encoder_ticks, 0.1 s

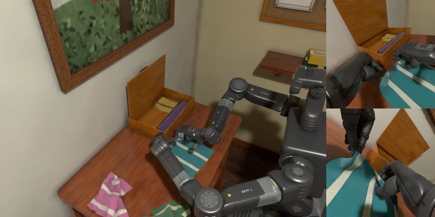R joints 105 4 -113 94 35 -88 115, 591 30 29, 41 -9 -91, 89 -19 42, 31, tips 15 24 124, 21 70 125, 4 70 125, -13 71 122, -28 73 109. L joints 92 45 -84 79 117 -46 -9, 615 137 75, -14 -45 -88, -80 58 -17, 0, tips 10 -43 125, 19 -47 124, 3 -50 128, -12 -47 122, -28 -49 109. Torso joints 182. Camera 237 894 982, 37 -69 -62, -88 -47 0
3247,2094,765,3121,2441,1047,3354,31,15,24,124,21,70,125,4,70,125,-13,71,122,-28,73,109,3100,2564,1098,2946,3380,1523,1946,0,10,-43,125,19,-47,124,3,-50,128,-12,-47,122,-28,-49,109,182

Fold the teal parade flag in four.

3241,2092,766,3090,2436,1070,3339,31,15,24,124,21,70,125,4,70,125,-13,71,122,-28,73,109,3099,2564,1098,2946,3381,1523,1945,0,18,-68,115,20,-35,119,5,-41,122,-12,-47,122,-27,-49,109,182
